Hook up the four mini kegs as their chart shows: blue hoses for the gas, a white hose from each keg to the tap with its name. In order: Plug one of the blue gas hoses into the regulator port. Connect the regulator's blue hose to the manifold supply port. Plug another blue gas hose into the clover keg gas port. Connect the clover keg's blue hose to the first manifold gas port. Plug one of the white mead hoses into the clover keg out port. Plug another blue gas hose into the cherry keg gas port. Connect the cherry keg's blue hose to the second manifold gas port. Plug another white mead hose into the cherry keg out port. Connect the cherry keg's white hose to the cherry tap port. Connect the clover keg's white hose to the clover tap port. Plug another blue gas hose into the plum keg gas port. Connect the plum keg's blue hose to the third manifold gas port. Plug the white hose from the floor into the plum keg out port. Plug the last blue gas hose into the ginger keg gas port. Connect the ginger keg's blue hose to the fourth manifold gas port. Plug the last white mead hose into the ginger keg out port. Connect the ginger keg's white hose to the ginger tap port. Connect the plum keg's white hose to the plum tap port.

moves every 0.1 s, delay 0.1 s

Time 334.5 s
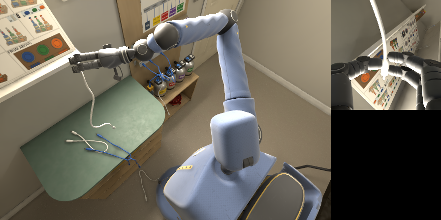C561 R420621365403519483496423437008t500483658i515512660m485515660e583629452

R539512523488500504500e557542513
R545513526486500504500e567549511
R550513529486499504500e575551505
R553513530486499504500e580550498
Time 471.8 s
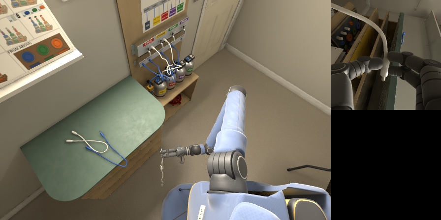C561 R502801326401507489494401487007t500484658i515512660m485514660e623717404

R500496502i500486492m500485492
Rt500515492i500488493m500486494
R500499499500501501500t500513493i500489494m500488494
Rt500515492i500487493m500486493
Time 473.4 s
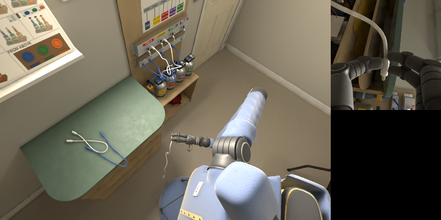C561 R527800365402503519495400493007t500483659i515512661m485514661e667720402

B522462419
B522462421
B521464424
B519467430
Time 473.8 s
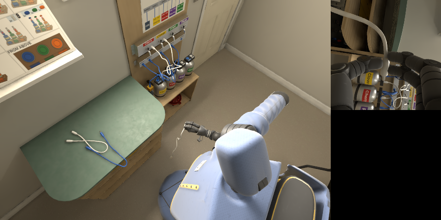C561 R552800387408503538494400494007t500483659i515512661m485514661e692720397

B517471438
B515475447
B513480458
B509486470
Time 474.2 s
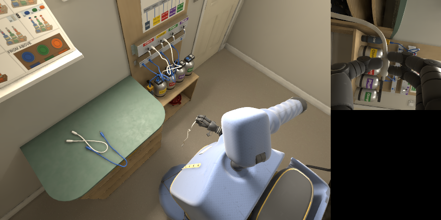C561 R577800402416503555493400495007t500483659i515512661m485514661e721720384

B505493484
hold
Rt500515491i500488493m500486493
Rt500516490i500486492m500485492
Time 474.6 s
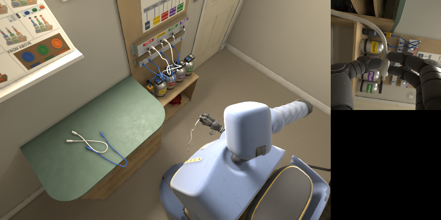C561 R581799404418503557493400495007t500483659i515511660m485514661e724720382

Rt500513493i500489494m500488494
hold
hold
hold
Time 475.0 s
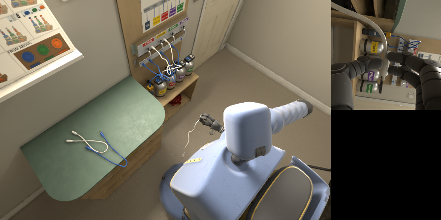C561 R582800404418503557493400495007t500483659i515511660m485514661e724720382

Rt500514492m500487494
Rt500513492m500488494
Rt500514491i500488493m500487493
Rt500516490i500487492m500486492
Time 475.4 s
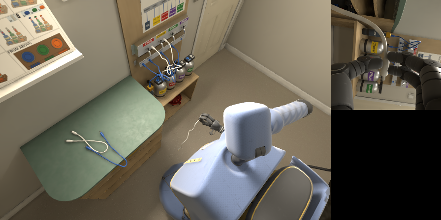C561 R581799404418503557493400495007t500483659i515511661m485514661e724720382

Rt500517489i500486491m500484491
Rt500518489i500485491
hold
hold
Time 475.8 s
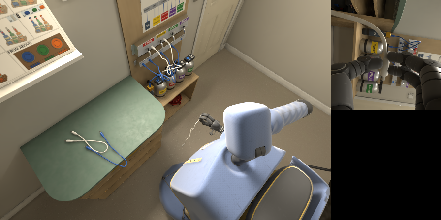C561 R581799404418503557493400495006t500484659i515511660m485514661e724720382

hold
hold
hold
R500499503
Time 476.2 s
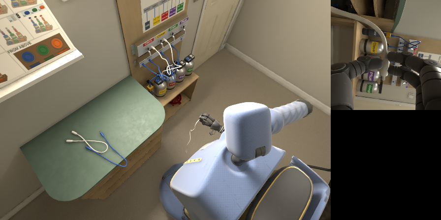C561 R581799404418503557493400495006t500484659i515511660m485514661e724720382

R501499507t500517490i500486492m500485492
R503498513t500515491i500488493m500486493
R504497519499499502500t500513493i500489494m500488494
R506493526496497505500
